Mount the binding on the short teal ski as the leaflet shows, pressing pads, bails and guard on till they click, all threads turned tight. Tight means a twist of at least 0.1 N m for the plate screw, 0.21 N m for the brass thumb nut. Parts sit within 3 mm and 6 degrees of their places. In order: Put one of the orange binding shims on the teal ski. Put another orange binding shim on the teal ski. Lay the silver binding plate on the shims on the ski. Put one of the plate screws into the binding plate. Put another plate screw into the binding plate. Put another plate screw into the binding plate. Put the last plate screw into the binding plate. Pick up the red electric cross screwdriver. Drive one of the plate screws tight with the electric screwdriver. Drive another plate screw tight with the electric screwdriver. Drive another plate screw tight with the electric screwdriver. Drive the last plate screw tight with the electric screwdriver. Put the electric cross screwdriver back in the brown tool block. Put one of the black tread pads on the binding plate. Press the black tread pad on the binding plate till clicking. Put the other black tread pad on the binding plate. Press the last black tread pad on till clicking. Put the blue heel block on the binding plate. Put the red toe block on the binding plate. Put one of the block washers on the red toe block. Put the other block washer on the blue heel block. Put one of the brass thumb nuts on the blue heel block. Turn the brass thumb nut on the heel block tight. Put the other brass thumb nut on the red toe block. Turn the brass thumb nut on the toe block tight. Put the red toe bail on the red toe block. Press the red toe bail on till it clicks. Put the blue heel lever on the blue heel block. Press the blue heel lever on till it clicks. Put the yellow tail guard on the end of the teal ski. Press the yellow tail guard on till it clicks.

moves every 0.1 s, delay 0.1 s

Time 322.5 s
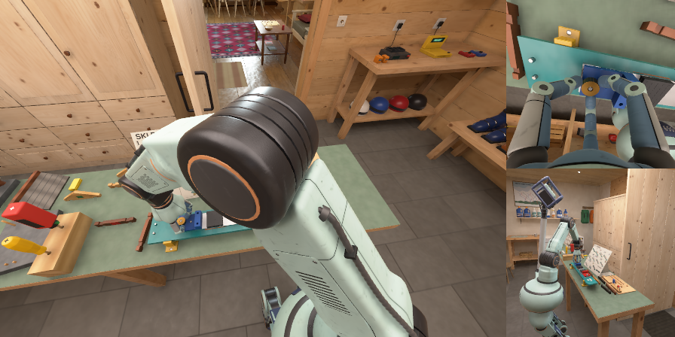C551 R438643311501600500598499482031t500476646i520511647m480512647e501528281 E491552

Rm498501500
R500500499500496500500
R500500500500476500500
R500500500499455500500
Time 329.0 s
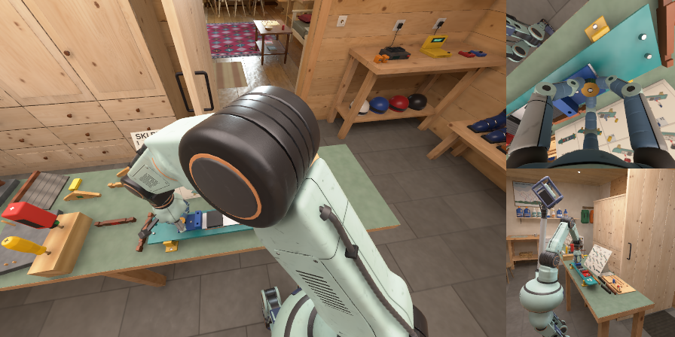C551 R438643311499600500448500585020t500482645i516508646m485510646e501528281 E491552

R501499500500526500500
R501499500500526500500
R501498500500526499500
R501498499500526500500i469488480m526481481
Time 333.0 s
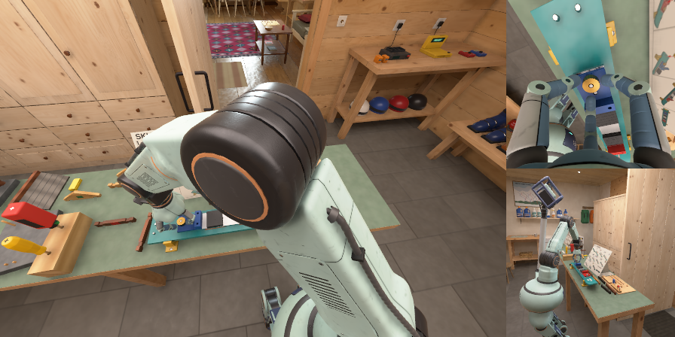C551 R438640311500600501565500576037t500474646i523513647m477513646e502527280 E491552

R509485507500492500500
R517489513500485500500
R526492518500478500500
R531496522500472499500
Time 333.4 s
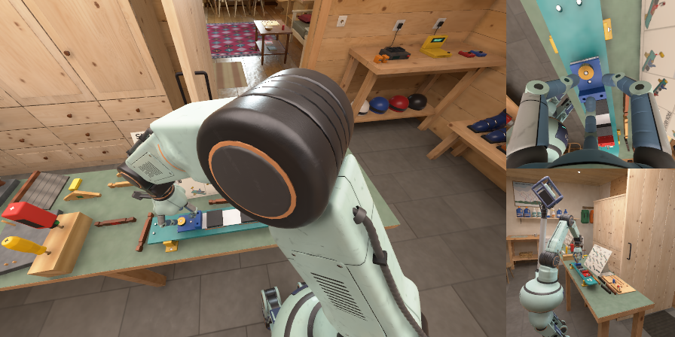C551 R442634314499600501555500583041t500472646i524514647m476514646e507523279 E491552

R534498524500470499500
R534500524500469499500
R535500524500469499500
R535500524500469499500
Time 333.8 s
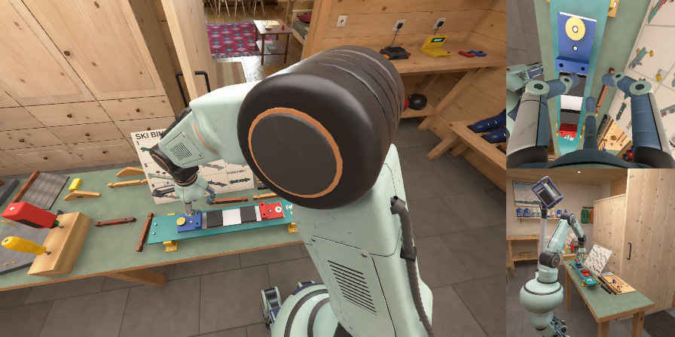C551 R456633324499600501515500599041t500472646i525514647m476514646e515520282 E491552

R534500524500469500500
R534500525500469500500
R535500525500469499500
R534499524500469499500
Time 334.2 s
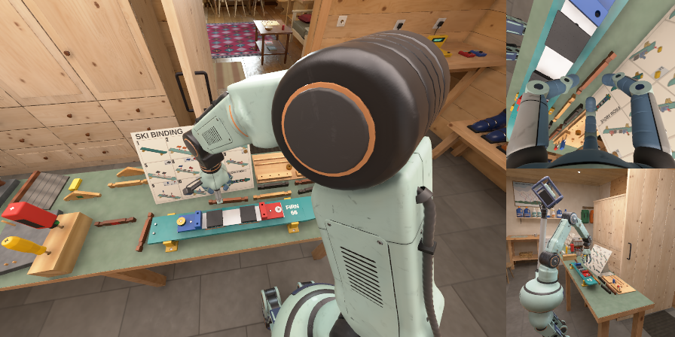C551 R471633335499600500469499595041t500472646i525514647m476514646e522519285 E491552

R535500524500469499500
R535500524500469499500
R535500525500469499500
R534500525500469500500
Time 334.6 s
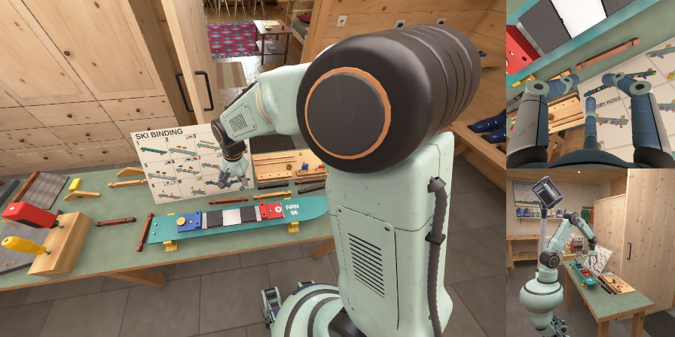C551 R487633345500600500430500572041t500472646i525514647m476514646e528519288 E491552

R534500524500469500500
R534500524501469499500
R535501525501468499500
R534503525500469499500
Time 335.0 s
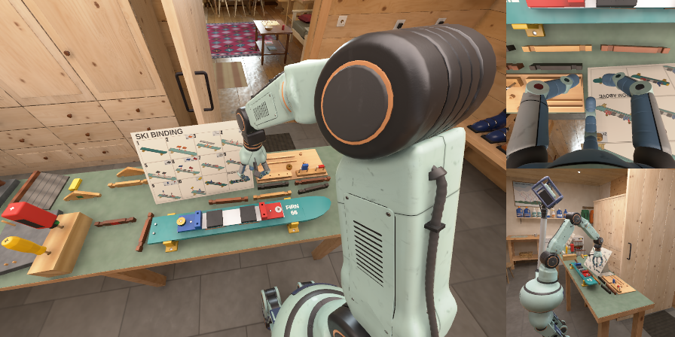C551 R502633356499600500406500533041t500472646i525514647m476514646e533520292 E491552

R535505525500469500500
R534508524500469500500
R535511524500468499500
R535513525500469499500
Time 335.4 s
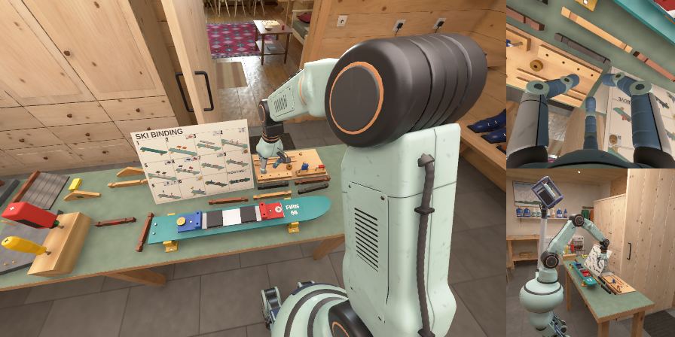C551 R517635366499600500401499487041t500472646i525514647m476514646e538523298 E491552

R535513525501469500500
R534513524501469500500
R533514523500470500500
R531515522500472499500
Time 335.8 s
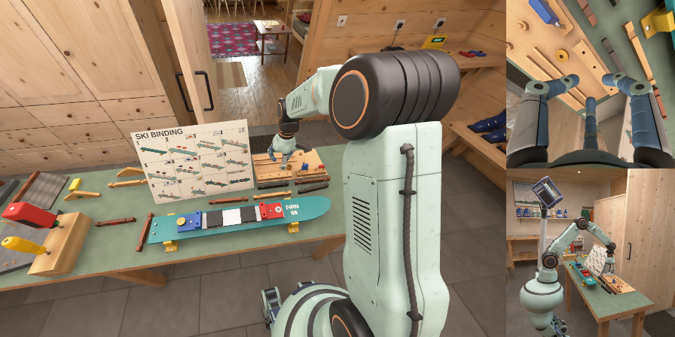C551 R532641377500600500417499444041t500472646i525514647m476514646e543529306 E491552

R526515519501476499500
R517514512501484500500
R509513506500492500500
R504510503500497500500
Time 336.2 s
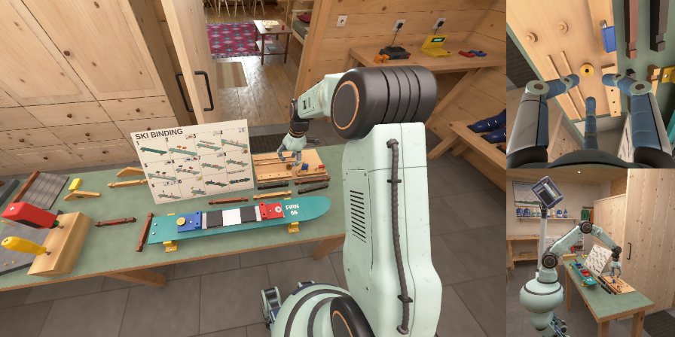C551 R543647385500600500441500419041t500472646i525514647m476514646e547535313 E491552

R501506501
R500504500
hold
hold
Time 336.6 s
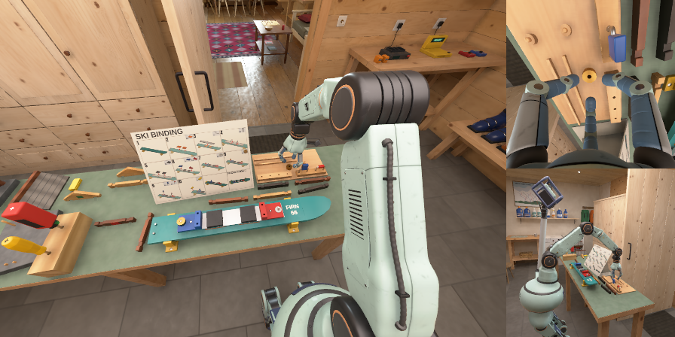C551 R544650386500600500443500418041t500472646i525514647m476514646e548537315 E491552

hold
hold
R500502500
R500505500500499500500
R500512501
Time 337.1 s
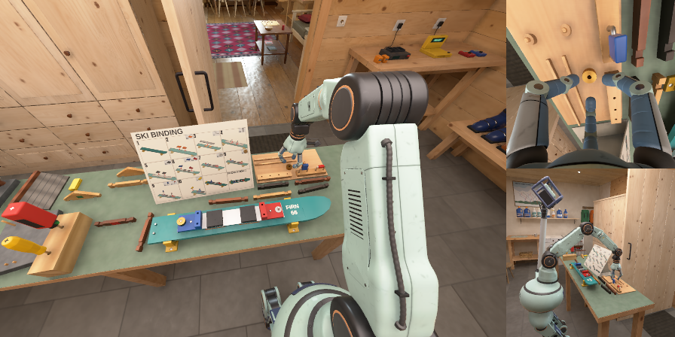C551 R544651386500600500443500417041t500472646i525514647m476514646e548537315 E491552

R500517501
R500518501
R500517500
R500512500
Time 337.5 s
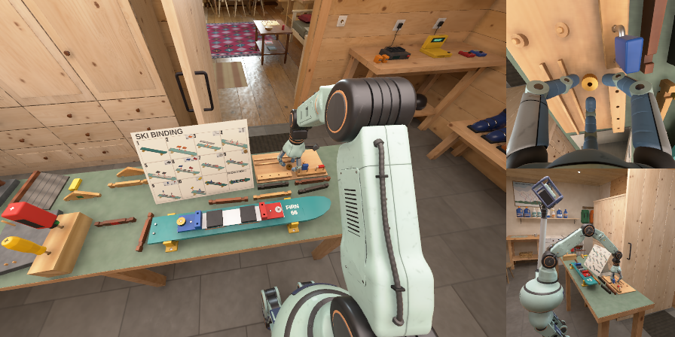C551 R544658386500600500444499417041t500472646i525514647m476514646e548541317 E491552

R500507500
hold
hold
R500500500t500504500i496498500m503498500
hold
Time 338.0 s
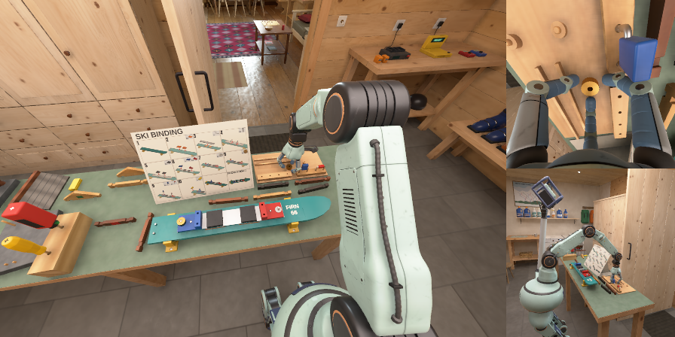C551 R544660386500600500444500417041t500472646i525514647m476514646e548543319 E491552

Ri496498500m503498500
Rt500504500i496497500m504498500
Ri496497500
Rt500504500i496497500m504498500
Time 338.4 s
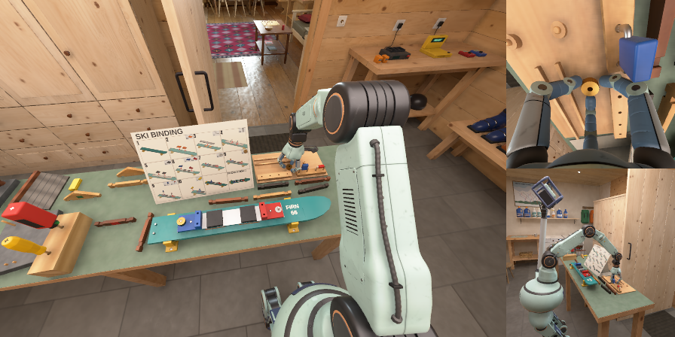C551 R544660386500600500444500417030t500477646i520511647m480512646e548543319 E491552

Rt500504501i495498500m504498501
Ri495498500
Rt500499500i499500500m500499500
Rt500503498i495497497m504497497
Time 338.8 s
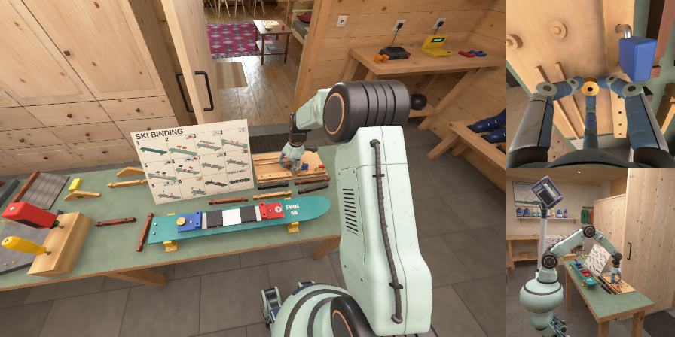C551 R544660386500600500444500417024t500480647i517510648m482511648e548543319 E491552

Rt500507497i491494495m509495495
Rt500509496i489493494m511494494
hold
Rt500507497i491495496m508495496
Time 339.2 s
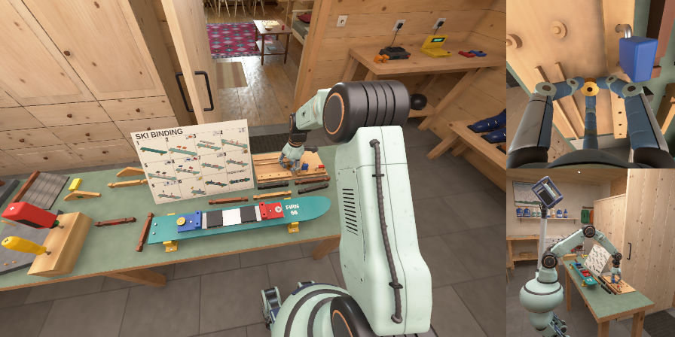C551 R544661386500600500444500417022t500481646i516509646m483510646e548543319 E491552

Rt500505498i493496497m506496498
hold
Rm507496497
hold
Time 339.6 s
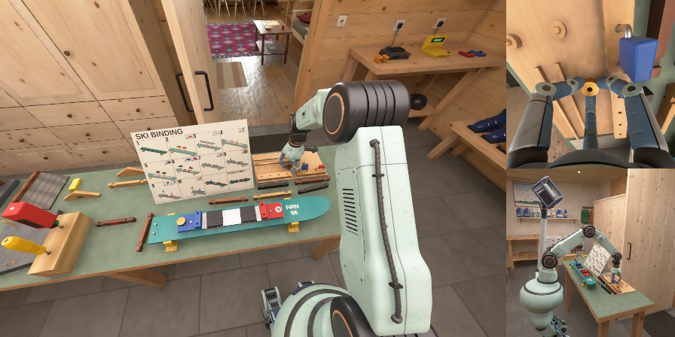C551 R544661386500600500444500417023t500481646i516509647m483510646e548543319 E491552

R500498500
R500494500
R499483499
R499474498500499500500
R497469491500497500500
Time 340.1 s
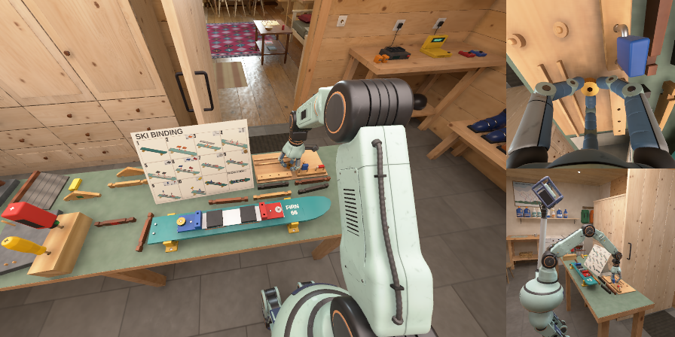C551 R544657386500600500444500417023t500481646i516509647m483510646e548541317 E491552

R494469482500495499500i493494496
R490475469500492499500t500507497i492494496m509495496
R487483457500488500500i491493495m510494495
R484489451500486500500t500508497i490493495
